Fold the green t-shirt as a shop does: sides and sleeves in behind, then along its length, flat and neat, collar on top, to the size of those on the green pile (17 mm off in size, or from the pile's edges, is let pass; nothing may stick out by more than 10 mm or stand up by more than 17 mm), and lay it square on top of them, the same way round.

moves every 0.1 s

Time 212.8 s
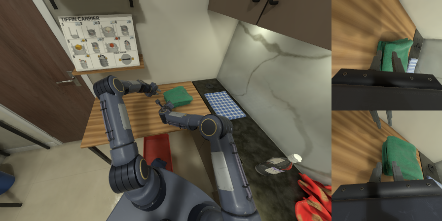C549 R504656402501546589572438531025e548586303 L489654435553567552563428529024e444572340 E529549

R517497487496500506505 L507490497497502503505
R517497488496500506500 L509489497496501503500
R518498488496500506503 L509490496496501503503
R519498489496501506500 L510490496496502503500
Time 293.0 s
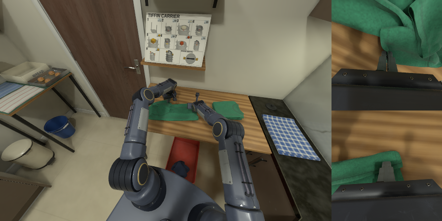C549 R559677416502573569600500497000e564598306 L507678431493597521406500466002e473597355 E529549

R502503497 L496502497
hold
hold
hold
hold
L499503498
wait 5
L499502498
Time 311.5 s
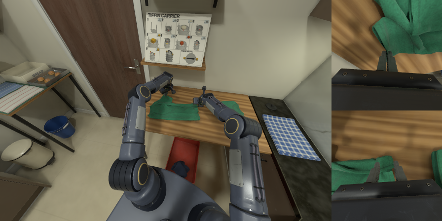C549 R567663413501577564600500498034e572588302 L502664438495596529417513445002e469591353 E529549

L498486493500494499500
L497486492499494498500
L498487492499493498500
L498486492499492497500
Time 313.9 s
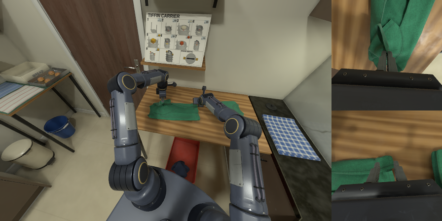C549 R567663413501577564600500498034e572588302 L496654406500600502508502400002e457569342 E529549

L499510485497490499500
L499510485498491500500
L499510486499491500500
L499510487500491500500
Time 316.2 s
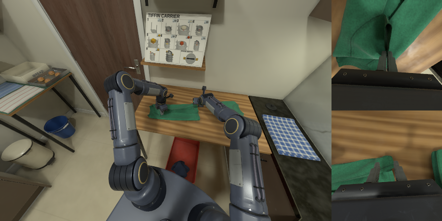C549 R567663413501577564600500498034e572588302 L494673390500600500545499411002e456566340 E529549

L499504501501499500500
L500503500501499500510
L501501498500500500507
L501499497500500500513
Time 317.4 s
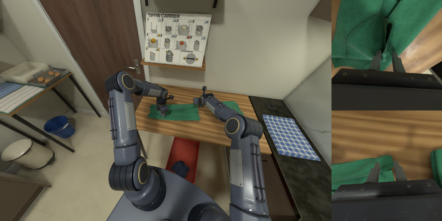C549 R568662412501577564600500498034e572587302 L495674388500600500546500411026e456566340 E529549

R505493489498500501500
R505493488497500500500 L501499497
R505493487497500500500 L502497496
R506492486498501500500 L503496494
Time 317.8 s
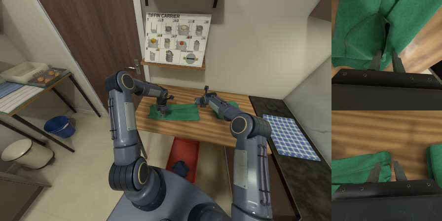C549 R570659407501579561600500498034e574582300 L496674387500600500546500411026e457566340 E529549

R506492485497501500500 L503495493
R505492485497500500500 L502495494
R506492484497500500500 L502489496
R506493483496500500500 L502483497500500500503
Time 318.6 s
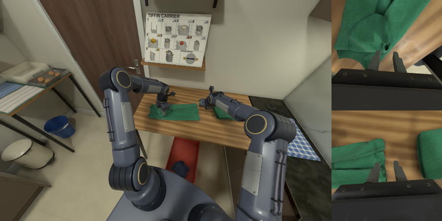C549 R574654394501585553600500497034e578571293 L497662385500600500546500411030e456560335 E529549

R503497484496500501500 L508482503501499498500
R502497484497500500500 L514485507501499497500
R502498485497501500500 L518486509502499496500
R502499485496501500500 L518486509503499496500
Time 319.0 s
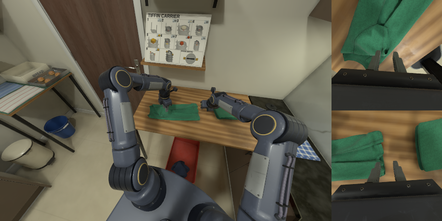C549 R575654388501588548600501496031e580567290 L503656388505600503547500412030e457558334 E529549

R501499486497500500500 L517485510503498496500
R500499487497500500500 L517485509502498496500
R500500488497500500500 L517485509502499496500
R500501489498500500500 L517486509503499496500
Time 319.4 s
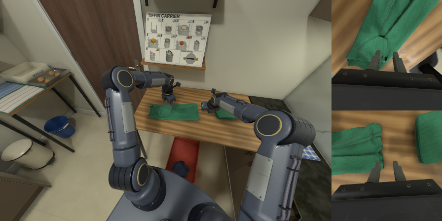C549 R575654383501590544600500496031e580565288 L510650393510599506549500413030e458558334 E529549

R500501490498500500500 L517486509503499495500
R500500491498500500500 L517486509502499496500
R500499494 L510491505501499498500
hold
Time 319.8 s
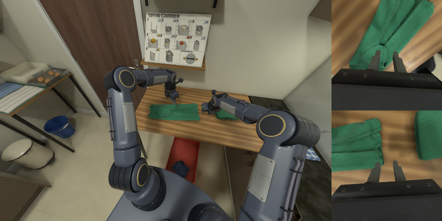C549 R575654380501591542600500496031e580563286 L515646396515599508550500414030e460559335 E529549

L500499499
L500499499
hold
R500500499
hold
R500500500
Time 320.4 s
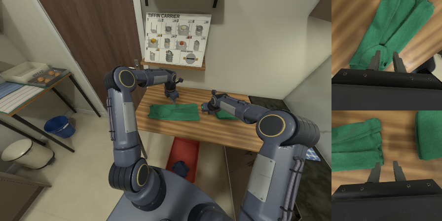C549 R575654380501591542600500496031e580563287 L515646396515599509550500414030e460559335 E529549

hold
hold
hold
R501499497 L508501501501500499500
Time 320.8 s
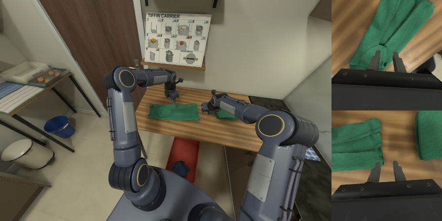C549 R575655381501591542600500496031e580564287 L516646397515598509550500414030e460559335 E529549

R501499495 L516503504501501498500
R502499494 L521505506501502498500
R503498493 L524506507501502498500e512515513
R503498492 L527507508502502498500
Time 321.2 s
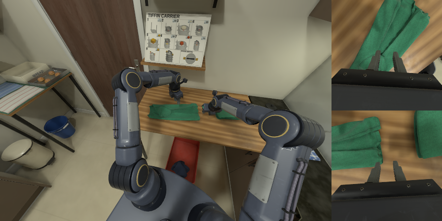C549 R576654378501590543600500496031e581562285 L525648400518598509548500412030e464563339 E529549

R503499492 L528509509502502498500
R503498492 L531511510502502497500
R503498492 L532512511502503497500
R503498491 L534513511502503497500
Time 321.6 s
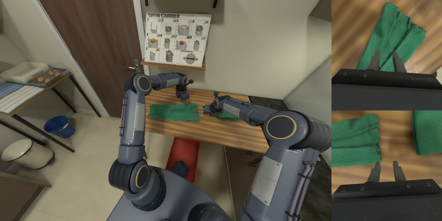C549 R577654375501590543600500496031e582560283 L539654405522597511545500410030e473571344 E529549

R504499491 L533514510502502497500
R504499491 L533515510502502497500
R503498491 L532516510502503497500
R503498491 L532517510502503497500
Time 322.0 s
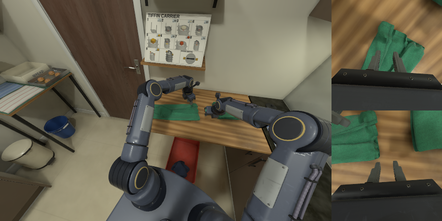C549 R578654372501590543600500496031e583558281 L553661410527596512541500409030e483581348 E529549

R503498492 L530516510502502497500
R503499492 L528515509502502497500
R502499493 L524514507501502497500
R502499494 L521514506501502498500
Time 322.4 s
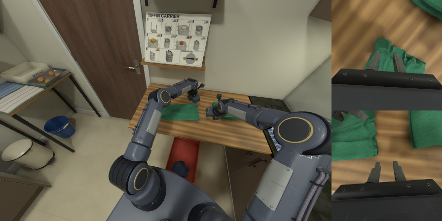C549 R579653369501590543600500496031e583557279 L565668414531594512538499408030e494594350 E529549

R501499495 L516511505501501498500
L510505502
R500499498 L503501500
L500499499501500500500
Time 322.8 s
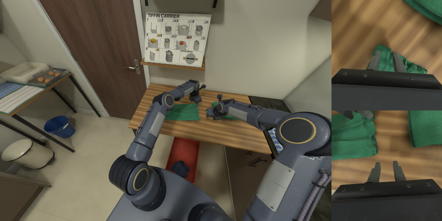C549 R579653368501590543600500496031e584556278 L568671415532594513538500407030e499600349 E529549

hold
hold
L499499499
L500501499
L501503499
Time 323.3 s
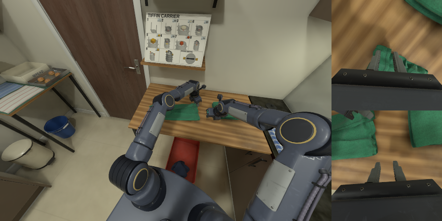C549 R579653368501590543600500496031e584556278 L569671415532594513537500407030e499600349 E529549

L502504499500500500504
L502504499
L502504499
L501504499
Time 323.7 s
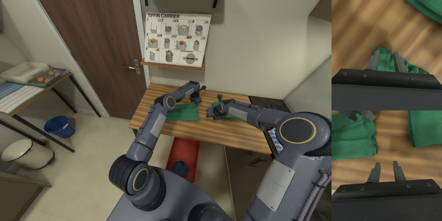C549 R579653368501591543600500496031e584556278 L570673416532594513538500407034e501603349 E529549

L500504499
L500503499
L500503499
L499503498
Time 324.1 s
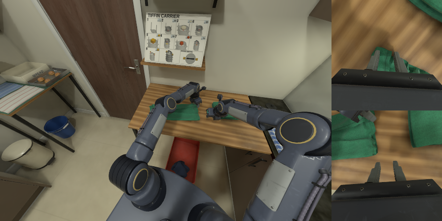C549 R579653368501590543600500496031e584556278 L570675416532594513537500407034e501604349 E529549

L499503498
L499503499
L500504499
L499504498
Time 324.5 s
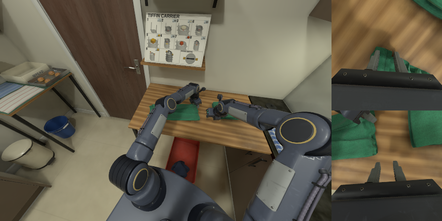C549 R579653368501590543600500496031e584556278 L570677416532594513537500407034e501605349 E529549

L499503498
L499502498
L500499498
hold
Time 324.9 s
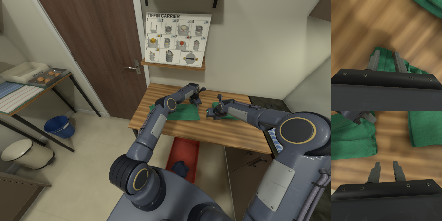C549 R579653368501590543600500496031e584556278 L570677416532594513538500407034e501605349 E529549

hold
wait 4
L499499498500500500495
hold
L499500499
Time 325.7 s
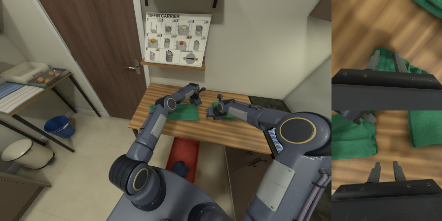C549 R579653368501590543600500496031e584556278 L570677416532594513537500407034e501605349 E529549

hold
hold
hold
L499499499500500500496
hold
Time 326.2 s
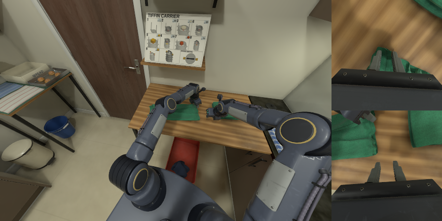C549 R579653368501590543600500496031e584556278 L570677416532594513538500407025e502606349 E529549

L499500500500500500496
hold
L499499500500500500496
hold
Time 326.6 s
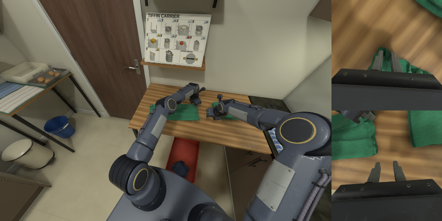C549 R579653368501590543600500496031e584556278 L569677417532594513537500407017e502606349 E529549

L499500500500500500496
L499499500
L499499500500500500496
L499500501
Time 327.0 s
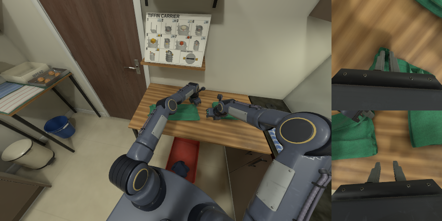C549 R579653368501590543600500496031e584556278 L569677417532594513538500407009e503608349 E529549

L499500500500500500497
L498499500
hold
L499500500
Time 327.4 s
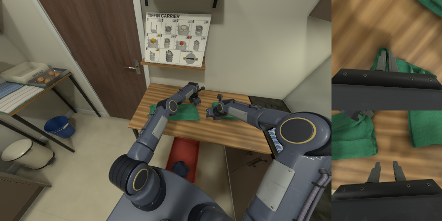C549 R579653368501590543600500496031e584556278 L569677418532594513537500407004e503609348 E529549

L499499500
L499499500
hold
L499500498
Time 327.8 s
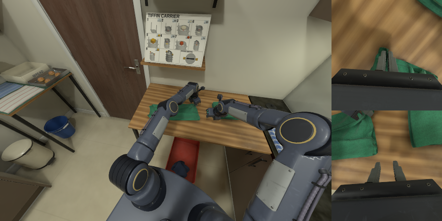C549 R579653368501590543600500496031e584556278 L569677419532594513538500407004e504610348 E529549

hold
hold
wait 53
L499499498
L500497497
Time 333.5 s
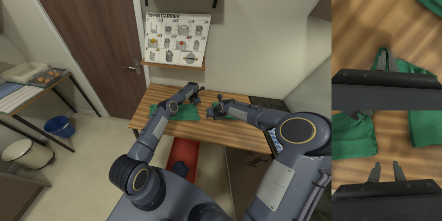C549 R579653368501590543600500496031e584556278 L569677419532594513537500407004e504610348 E529549

L501494497
L501493496
L501492495
L501493494
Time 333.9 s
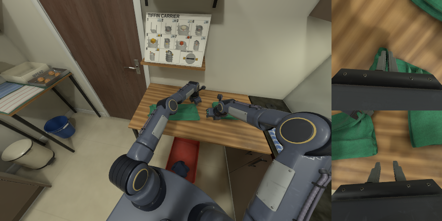C549 R579653368501590543600500496031e584556278 L569675418532594513538500407004e503607348 E529549

L503495493
L503496492
L502496492
L502496492
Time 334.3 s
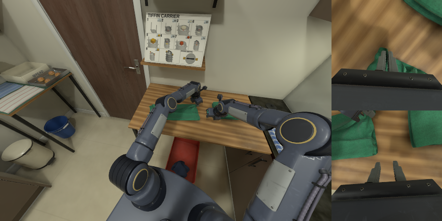C549 R579653368501590543600500496031e584556278 L571673415532594513537500407004e502603348 E529549

L502496493
L501497494
hold
hold
hold
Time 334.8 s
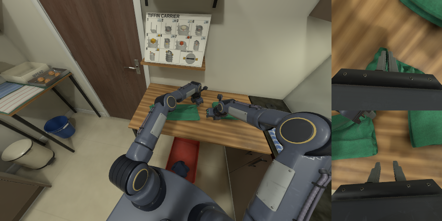C549 R579653368501591543600500496031e584556278 L571673413532594513538500407004e501601348 E529549

hold
hold
L500499499500500500505
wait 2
L499499498
